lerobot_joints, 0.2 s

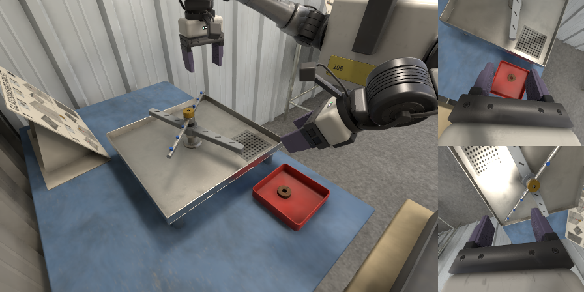R joints 123 35 -111 86 116 -90 145, 565 -209 306, 0 0 -100, 99 -16 0, 70. L joints 112 41 -111 103 124 -39 152, 552 87 232, 18 -68 -71, -97 -26 0, 60. Torso joints 239. Camera 895 267 506, -47 -60 -64, -77 63 -3
{"right_j1.pos": 122.7, "right_j2.pos": 34.9, "right_j3.pos": -111.5, "right_j4.pos": 86.0, "right_j5.pos": 116.2, "right_j6.pos": -90.3, "right_j7.pos": 145.4, "right_grip.pos": 75, "left_j1.pos": 112.1, "left_j2.pos": 41.5, "left_j3.pos": -110.8, "left_j4.pos": 103.2, "left_j5.pos": 124.4, "left_j6.pos": -39.1, "left_j7.pos": 151.7, "left_grip.pos": 64, "t1.pos": 238.7}

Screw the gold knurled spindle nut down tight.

{"right_j1.pos": 123.0, "right_j2.pos": 35.2, "right_j3.pos": -111.3, "right_j4.pos": 86.6, "right_j5.pos": 116.5, "right_j6.pos": -90.8, "right_j7.pos": 145.8, "right_grip.pos": 75, "left_j1.pos": 112.1, "left_j2.pos": 41.5, "left_j3.pos": -110.9, "left_j4.pos": 103.2, "left_j5.pos": 124.4, "left_j6.pos": -39.1, "left_j7.pos": 151.7, "left_grip.pos": 64, "t1.pos": 238.7}
